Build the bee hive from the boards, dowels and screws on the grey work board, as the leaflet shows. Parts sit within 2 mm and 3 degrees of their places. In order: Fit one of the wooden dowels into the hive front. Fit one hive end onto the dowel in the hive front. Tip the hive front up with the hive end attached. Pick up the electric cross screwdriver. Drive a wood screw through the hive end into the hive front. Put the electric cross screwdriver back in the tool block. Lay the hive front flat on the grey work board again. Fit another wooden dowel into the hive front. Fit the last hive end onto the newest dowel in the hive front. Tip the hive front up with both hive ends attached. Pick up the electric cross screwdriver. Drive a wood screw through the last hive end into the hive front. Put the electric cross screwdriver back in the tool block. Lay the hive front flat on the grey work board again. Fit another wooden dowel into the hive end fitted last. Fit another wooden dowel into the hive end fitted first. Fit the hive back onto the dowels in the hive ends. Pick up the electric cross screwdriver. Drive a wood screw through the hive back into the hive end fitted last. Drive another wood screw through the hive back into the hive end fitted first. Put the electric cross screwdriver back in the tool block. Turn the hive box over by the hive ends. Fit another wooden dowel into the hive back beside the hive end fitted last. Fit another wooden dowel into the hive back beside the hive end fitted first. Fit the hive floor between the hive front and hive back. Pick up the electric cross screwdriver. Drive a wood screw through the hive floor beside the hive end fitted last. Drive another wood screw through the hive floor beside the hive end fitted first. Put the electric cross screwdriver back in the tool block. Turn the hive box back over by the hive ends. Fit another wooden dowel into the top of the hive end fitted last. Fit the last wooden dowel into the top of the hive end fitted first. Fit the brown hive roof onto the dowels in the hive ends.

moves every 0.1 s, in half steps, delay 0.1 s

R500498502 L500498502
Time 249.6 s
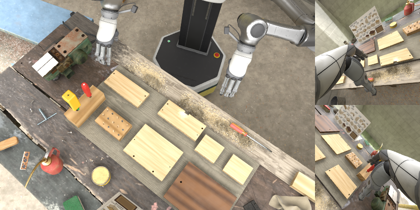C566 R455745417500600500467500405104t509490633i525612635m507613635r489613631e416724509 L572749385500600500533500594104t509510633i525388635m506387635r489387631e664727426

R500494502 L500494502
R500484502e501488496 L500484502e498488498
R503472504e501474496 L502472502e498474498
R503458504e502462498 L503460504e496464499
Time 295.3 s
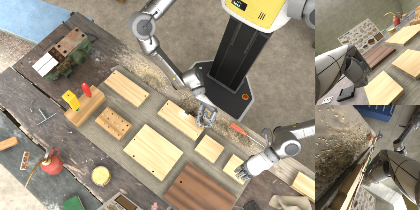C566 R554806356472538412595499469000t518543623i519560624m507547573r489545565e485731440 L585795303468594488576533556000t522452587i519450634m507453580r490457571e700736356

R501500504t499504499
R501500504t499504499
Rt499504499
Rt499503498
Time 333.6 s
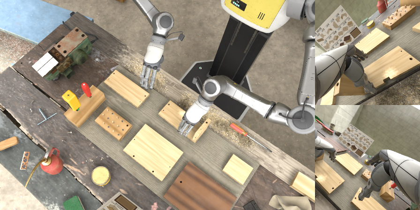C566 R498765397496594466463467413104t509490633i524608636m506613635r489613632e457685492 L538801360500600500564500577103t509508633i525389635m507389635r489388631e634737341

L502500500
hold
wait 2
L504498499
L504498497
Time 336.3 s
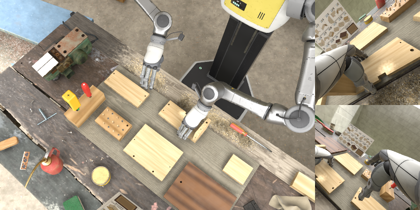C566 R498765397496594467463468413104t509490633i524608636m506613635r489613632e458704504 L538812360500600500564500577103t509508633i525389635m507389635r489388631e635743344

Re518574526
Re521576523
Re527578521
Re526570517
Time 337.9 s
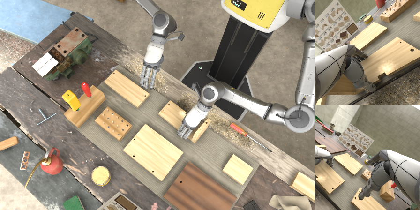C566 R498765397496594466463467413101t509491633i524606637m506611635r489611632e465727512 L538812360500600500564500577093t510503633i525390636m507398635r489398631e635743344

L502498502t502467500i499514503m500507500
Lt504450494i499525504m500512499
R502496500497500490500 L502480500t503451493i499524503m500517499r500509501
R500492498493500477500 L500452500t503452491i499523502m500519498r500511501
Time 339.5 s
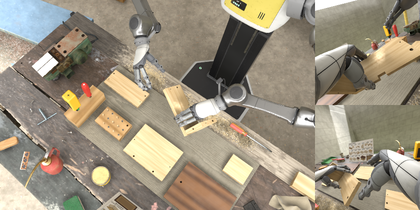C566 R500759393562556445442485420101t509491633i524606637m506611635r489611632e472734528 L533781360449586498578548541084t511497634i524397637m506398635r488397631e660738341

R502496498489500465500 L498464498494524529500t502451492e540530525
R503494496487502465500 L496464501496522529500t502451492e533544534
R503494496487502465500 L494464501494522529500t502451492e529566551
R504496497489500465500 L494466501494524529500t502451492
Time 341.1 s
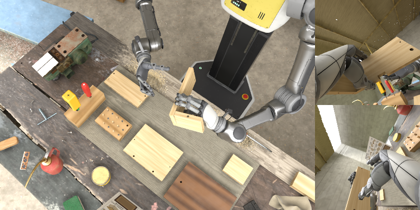C566 R502753388570459441445522419101t509491633i524606637m506611635r489611632e486756525 L525750360411526538523597487084t511498634i524397637m507398635r489398631e647777378

R511484492517494474500 L490462499493522527500t500451491
R509480493528492484500 L490462499491522527500t500451491
R507478493533490492500 L490462499491524525500t500451491
R507478493535488493500 L488462500493524525500t500451492
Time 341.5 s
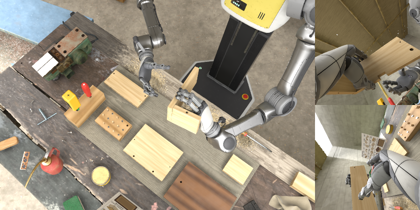C566 R503749386565457437454544423101t509491633i524606637m506611635r489611632e487757525 L523742360415510551499598480084t511498634i524397637m507398635r489398631e634774374

R507478491535488493500 L490468499495518521500t500451492
R507478491536490495500e447440483 L494478501496512513500t500451492
R507476491534490496500e443426477 L498486502497506506500t500451491
R509476491533488494500e440414472 Lt500451491
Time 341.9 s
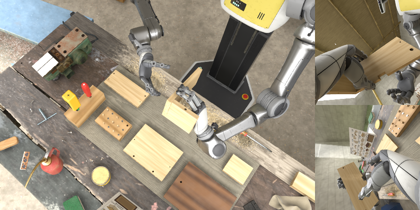C566 R504745383569472433464568436101t509491633i524606637m506611635r489611632e475744523 L521736360421500561482596477084t511498634i524397637m507398635r489398631e622768370

R509478491535488493500e439404466 Lt500451491
R509480491536488495500e444402461 Lt500451491i500519502
R507478489536488495500 Lt500451491
R507478489535488493500 Lt499451491
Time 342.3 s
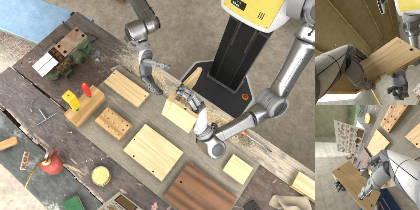C566 R505742381572484433473582450101t509491633i524606637m506611635r489611632e466729518 L521736360421500561482596477084t511498634i525397637m507398635r489398631e622767370

R507478489535488493500 Lt499451491i499519502
R507476489536488495500 Lt499451491
R509480491530490496500 Lt499451491
R507486493518492498500 Lt499451491
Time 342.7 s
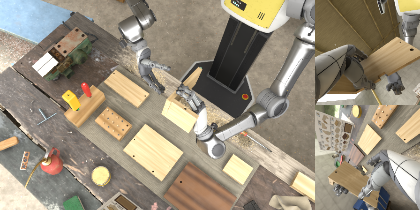C566 R506738379577497437482595474101t509491633i524606637m506611635r489611632e459711507 L521736360421500561482596477084t511498634i525397637m507398635r489398631e622767370

R505492495508496501500 Lt499451491
R504494499502498502500 Lt499451491
Lt499451491
Lt499451491
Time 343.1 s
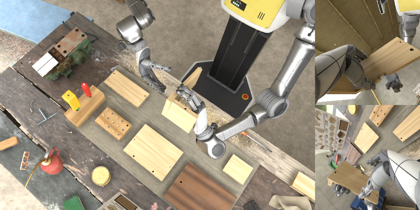C566 R507737379579500438482596477101t509491633i524606637m506611635r489611632e459710505 L521736360421500561482596477084t511498634i525397637m507398635r489398631e623767370

Lt499451491
Lt499451491
Lt499451491
R506498499 Lt499451491
Lt499451491
Lt499451491
Lt499451491
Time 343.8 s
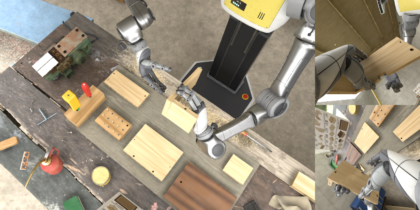C566 R507738378579500438482596477101t509491633i524606637m506611635r489611632e459710504 L521736360421500561483596477084t511498634i525397637m507398635r489398631e622767370

Lt499451491
R510498497 Lt499451491
R532496480502500500500 Lt499451491
R552496463 Lt499451491r501509501
R557496456502498500500 Lt499451491
R552496463 Lt499451491
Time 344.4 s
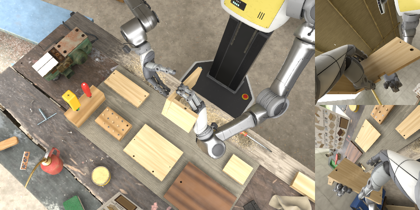C566 R514737373579500439483596478101t509491633i524606637m506611635r489611632e459713495 L521736360421500561483596477084t511497634i525397637m507398635r489397632e622767370

R541496474 Lt498451491
R530496482 Lt498451491
R519498489 Lt498451491
R513500494i501505498 Lt498451491
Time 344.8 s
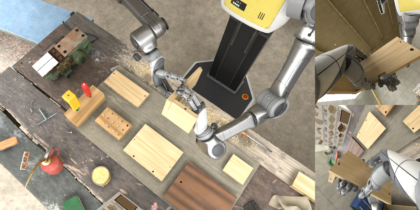C566 R521737367579500439483596478101t509491633i524606637m506611635r489611632e460716489 L521736360421500561482596477084t511497634i525397637m507398635r490397632e623767370

Ri501506498 Lt498451491
Ri501506498 Lt498451491
Ri501506498 L502498502t498451491
Ri500506498 Lt498451491
Rt500503500i500504499m500498500r500499500 Lt498451491
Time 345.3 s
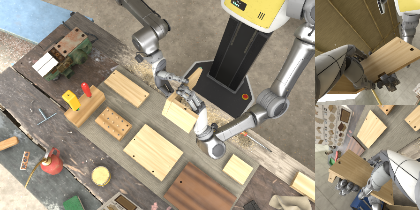C566 R522737366579500439483596478102t509491633i525609636m506611635r489611632e460716488 L521736360421500561483596477084t511497634i525397637m507398635r490397632e623767370

Rt501505500i500499499m500495500r500496500 Lt498451491
Rt501505500i500497500 Lt498451491
Rt501505500i500496500m500495500r500496500 Lt498451491
Rt501505500i500495500m500495500r500496500 Lt498451491
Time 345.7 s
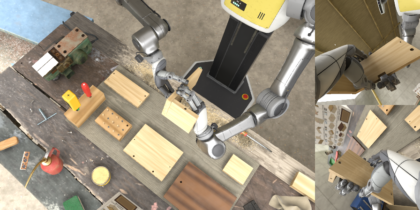C566 R522737366579500439483596478094t510497634i525608635m506606635r489607632e460716488 L521736360421500561483596477084t511497634i525397637m507398635r490397632e623767370

Rt501505500i500495500m500495500 Lt498451491
Rt500501500i500495500m500495500r500496500 Lt498451491i499518502
Ri501500500m500495500r500496500 Lt498451491
Ri500501500m500495500r500501500 Lt498451491
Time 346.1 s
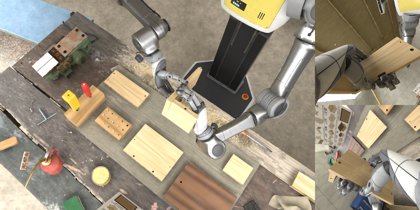C566 R522737366579500439483596478086t510499633i525603635m506600635r489604632e460716488 L521736360421500561482596477084t511497634i525397637m507398635r490397632e622767370

Ri500501500m500495500 Lt498451491
Rt500501500m501495500 Lt498451491
Rm501495500 Lt498451491
Rm500499500 Lt498451491
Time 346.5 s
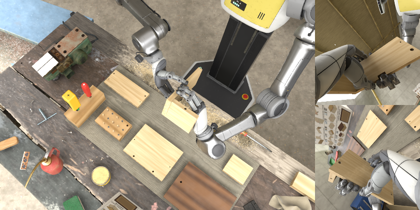C566 R522737366579500439483596478084t510499633i525604635m507594635r489605632e460716488 L521736360421500561482596477084t511497634i525397637m507398635r490397632e622767370

Rt501521501i499489501m500495499r500499500 Lt498451491
Rt502539497i499479501m500490498r500496500 Lt498451491
Rt504551492i499472500m500486498r500494500 Lt498451491r500509500
Rt503550492i499472500m499485498r500493500 L502496502500502500500t498451491
Rt504550491i498470499m499483497 Lt498451491
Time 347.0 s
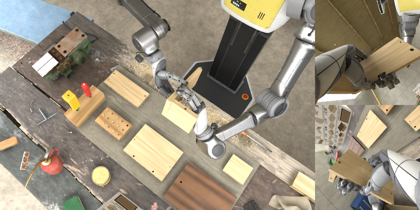C566 R522737366579500439483596478079t511503634i525602636m507594635r489604631e460716488 L521736360421500561482596477084t511498634i525397637m507398635r490397631e622767370

Rt504549491r500493501 Lt498451491r500510501
Rt504550491 Lt498451491
R504498501t504550491 Lt498451491
Rt503550491m500484498 Lt498465497i499513502m500513500r500507500
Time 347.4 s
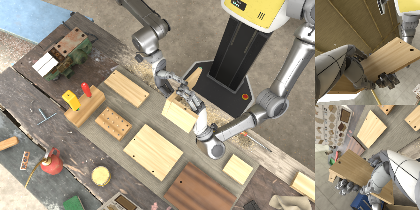C566 R522737366579500439483596478079t511503634i525602636m506594635r489603632e460716488 L521736360421500562482596477084t511498634i525397637m507398635r489398631e622767370

Rt503550491 Lt499490500i500504500m500504500r500502500
Rt503550491 Lt500501500i500499500m500499500r500499500
Rt503550491
Rt503550491 Li500499500m500499500r500499500
Rt503550491 Lt500499500m500499500r500498500
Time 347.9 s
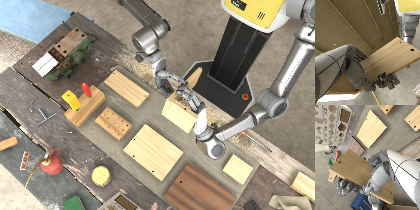C566 R522737366579500439483596478079t511503634i525602635m507594635r489603632e460716488 L521736360421500562482596477089t510501633i525395637m507397635r489397631e622767370

Rt503550491 Lt500501500m500496500r500496500
Rt503549491 Lt499505500i500497499m500493500r500493500
Rt503549491 Lt498510499i500493498m499492500r500492500
Rt503549491 Li499491497
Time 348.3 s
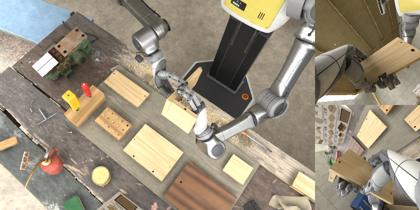C566 R522737366579500439483596478079t511503634i525602635m507594635r489604632e460716488 L521736360421500562482596478098t509507633i525394637m507390635r489389631e622767370

Rt503549491 Lt499503500i499491497m499498500r499498500
Rt503549491 Li500496499
Rt503549491 L508498497t500498501
Rt503549491 L528498482
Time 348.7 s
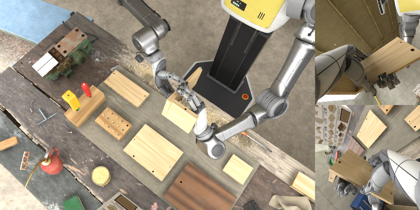C566 R522737366579500439483596478079t511503634i525602635m507594635r489604632e460716488 L521736360421500562482596477104t509510633i525388635m506388635r488387632e622767369

Rt503549491 L550498465
Rt502549491 L570498450
Rt502549491 L583498439
Rt502549491 L588498434e541490474
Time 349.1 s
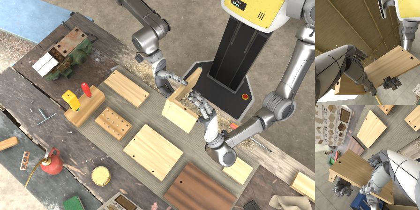C566 R522737366579500439483596478079t511503634i525602635m507594635r489604632e460716488 L535736349421500561483596477104t509510633i525388635m506388635r488387632e631766365

Rt502549491 L586498436e537488475
Rt502549491i499470499 L585500438500500500500e537482473
R500500502499498504500t502549491 L581500441502500498500e535480475
R496514503496492517500t502549491 L561512456511498489500
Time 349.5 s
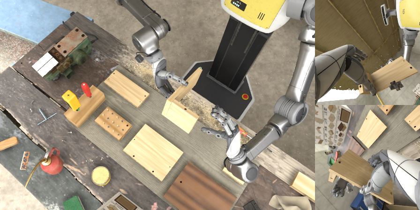C566 R522737366579501439482596478079t511503634i525602635m507594635r489604632e460716488 L551736337421500561483596477104t509510633i525388635m506388635r488387632e639764361

R492528501493488527500t502549491 L537524477519494479500i500501500
R490534501492486531500t502549491 L514530496523492475500
R490534503492484533500t502549491 L499530506523492475500
R490532503492484533500t502549491 L493530511523490475500
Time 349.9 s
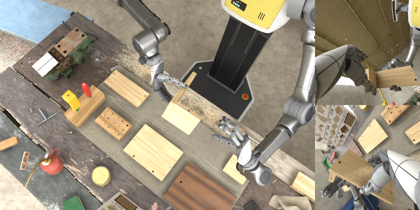C566 R520745367584517448464588470079t511503634i525602635m507594635r489604632e460716486 L557743332418505558501600493104t509509633i525389635m506388635r488387632e650767363

R492532503492484533500t502549491 L493532511525490475500
R492532503492484533500t502549491e500496488 L493532511525490475500
R492532503492484533500t502549491e500496488 L493532511525490475500
R492534503492484531500t502549491 L493530511523490473500
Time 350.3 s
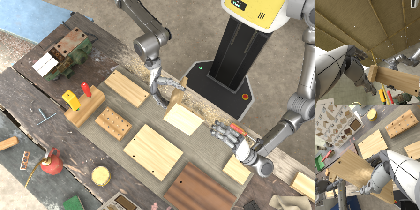C566 R518753367583533456449577461079t511503634i525602635m507594635r489604632e460715485 L555749333416511554519598510104t509510633i525389635m506388635r488387632e656770368

R492534503492486531500t502549491 L493530511523490473500
R492532503492486533500t502549491 L493532511525490475500
R494532503492484533500t502549491 L493532511525490475500
R494534503492484531500t502549491m499484497 L493530509523490473500
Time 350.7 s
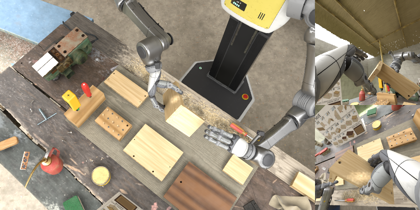C566 R516763368577554465436558449079t511503634i525602636m507594635r489603632e461717482 L553758335416519550538587532104t509510633i525389635m506388635r488387632e666772374

R494534503490484532500t502549491 L493530509523490473500
R492534503492484533500t502549491 L493530509523490475500
R493532505492486533500t502549491 L493530509523490475500
R495534505492486531500t502549491 L493530509523490473500
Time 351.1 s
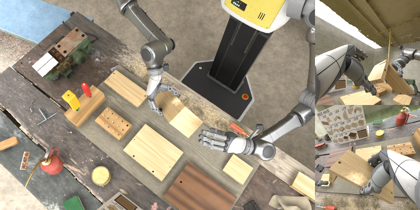C566 R514770368567568469431540439079t511503634i525602636m506594635r489603632e462720482 L552764337417526549550573547104t509510633i525389635m506388635r488387632e672772375

R497534504492484531500t502549491 L493530511525490473500
R494534503492484531500t502549491e507516493 L493530509525490473500
R495534505492484531500t502549491i498471499e507516495 L493530509523492473500
R495534505492484533500t501550491e508520497 L491530509523492475500
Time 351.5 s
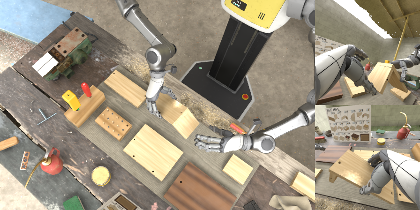C566 R512779369552581472432519429079t511503634i525602636m506594635r489603632e463724481 L550772338420534549559551563104t509510633i525389635m506388635r488387632e678768373

R497538504492486531500t501549491e510526499 L491530509523490473500
R497546504493490523500t501549491r501494500 L491530509523490473500
R497548504494492515500t501550491 L491530509523492473500
R501536504497496508500t501550491 L491530509523492473500
